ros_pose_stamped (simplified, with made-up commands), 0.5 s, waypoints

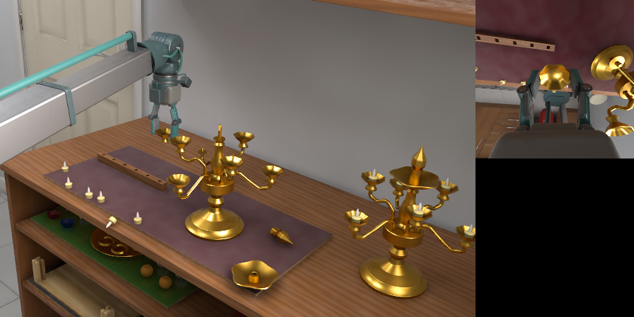R 982 194 190, -2 -2 -100, 19 -98 2, 51. Base. Camera 54 -784 721, 72 56 -41, 64 -77 7
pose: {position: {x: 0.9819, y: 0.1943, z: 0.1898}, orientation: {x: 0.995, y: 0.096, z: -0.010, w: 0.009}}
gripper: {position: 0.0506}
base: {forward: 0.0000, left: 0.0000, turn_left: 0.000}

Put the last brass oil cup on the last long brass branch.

pose: {position: {x: 1.0123, y: 0.0858, z: 0.2360}, orientation: {x: 0.998, y: 0.061, z: -0.010, w: 0.017}}
gripper: {position: 0.0408}
